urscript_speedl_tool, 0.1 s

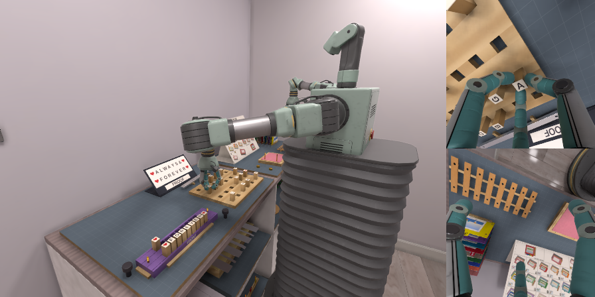R 513 213 1547, 0 100 0, -64 0 -76, 142, tips 0 -82 147, 71 41 147, -71 41 147. L -73 427 853, 0 100 0, -59 0 -81, 19, tips 0 16 147, 17 -10 146, -16 -9 147. Base. Camera 492, -1 28 96, 100 2 0

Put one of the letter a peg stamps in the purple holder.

speedl(in_tool([0.000, 0.000, 0.000, 0.00, 0.00, 0.00]), a=5) # right
rq_move(0) # right
set_thumb([0.000, 0.000, 0.000]) # right
set_index([0.000, 0.000, 0.000]) # right
set_middle([0.000, 0.000, 0.000]) # right
speedl(in_tool([-0.001, 0.003, -0.017, 0.00, 0.00, 0.00]), a=5) # left
rq_move(250) # left
set_thumb([0.000, 0.028, 0.001]) # left
set_index([0.026, -0.018, 0.001]) # left
set_middle([-0.024, -0.014, 0.002]) # left
set_base([0.000, 0.000, 0.00])
